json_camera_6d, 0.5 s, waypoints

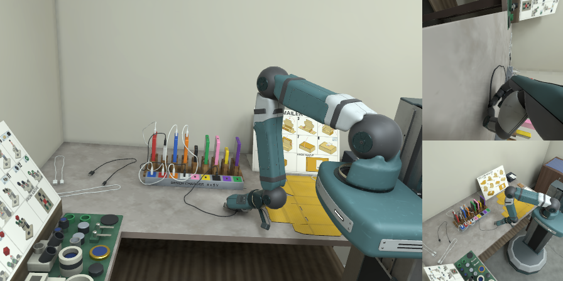R 95 256 1311, 4 41 91, -97 -19 13, 0, tips 17 34 107, 18 56 109, 7 43 74. Base. Camera 707, 10 -93 -37
{"arm": {"position": [0.095, 0.256, 1.311], "rotation": [-0.230, 0.890, -0.393, -0.972, -0.194, 0.131], "gripper": 0.000, "thumb": [0.017, 0.034, 0.107], "index": [0.018, 0.056, 0.109], "middle": [0.007, 0.043, 0.074]}, "base": [0.000, 0.000, 0.000]}

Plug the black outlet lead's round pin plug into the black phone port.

{"arm": {"position": [0.095, 0.257, 1.312], "rotation": [-0.207, 0.914, -0.350, -0.978, -0.182, 0.104], "gripper": 0.000, "thumb": [0.018, 0.037, 0.104], "index": [0.019, 0.054, 0.106], "middle": [0.007, 0.043, 0.069]}, "base": [0.000, 0.000, 0.000]}
